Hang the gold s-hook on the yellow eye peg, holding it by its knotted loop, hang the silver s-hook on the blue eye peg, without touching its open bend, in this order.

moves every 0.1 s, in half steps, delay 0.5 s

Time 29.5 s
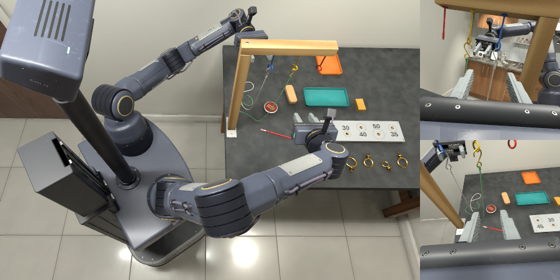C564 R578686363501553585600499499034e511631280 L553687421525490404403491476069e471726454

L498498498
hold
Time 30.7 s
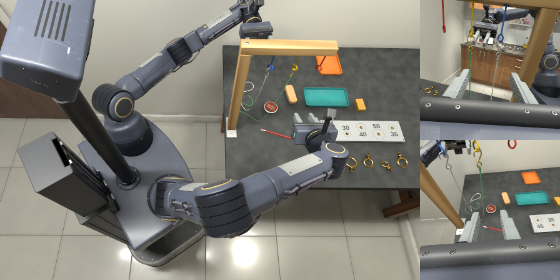C564 R578686363501553585600499499034e511631280 L554687426519500402402494481069e476715453

hold
hold
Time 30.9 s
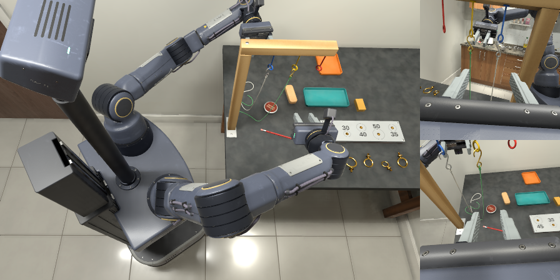C564 R578686363501553585600499499034e511631280 L554687426519500402402494481069e476715453

hold
hold
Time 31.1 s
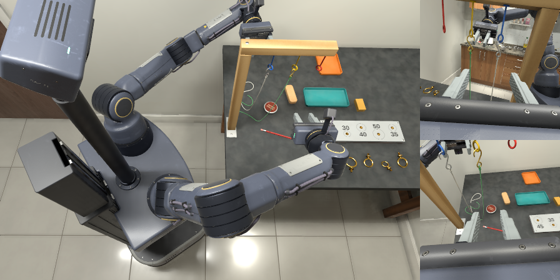C564 R578686363501553585600499499034e511631280 L554687426519500402402494481069e476715453

done
